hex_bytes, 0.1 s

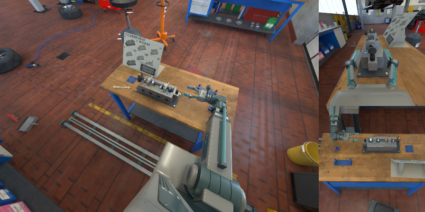R 202 610 483, -90 1 44, 44 0 90, 60. Base. Head 27 60. Camera 777, 0 87 50, 100 0 0

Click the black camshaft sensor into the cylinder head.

87E7FC7D28008008005EE800800800800800
